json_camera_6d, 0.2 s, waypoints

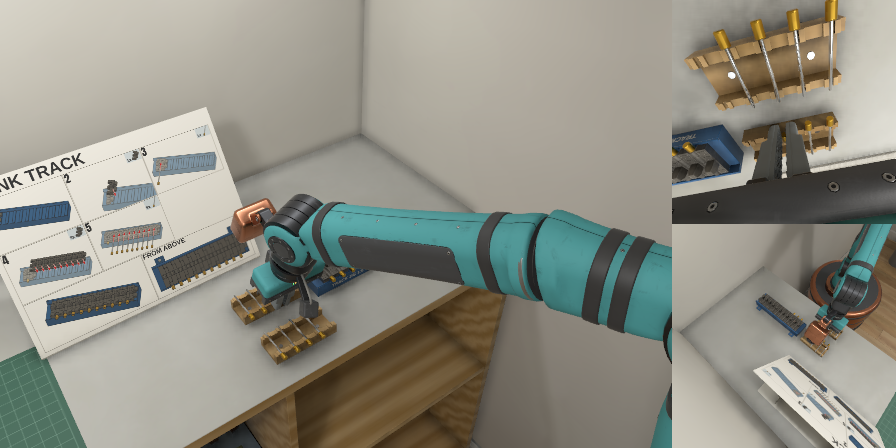R -96 131 1073, -20 55 81, -81 37 -45, 7. Camera 824, 0 -77 -64
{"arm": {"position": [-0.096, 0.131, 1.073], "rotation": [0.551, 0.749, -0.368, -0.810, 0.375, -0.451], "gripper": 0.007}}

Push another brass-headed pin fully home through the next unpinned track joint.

{"arm": {"position": [-0.049, 0.096, 1.060], "rotation": [0.549, 0.759, -0.350, -0.799, 0.355, -0.485], "gripper": 0.000}}
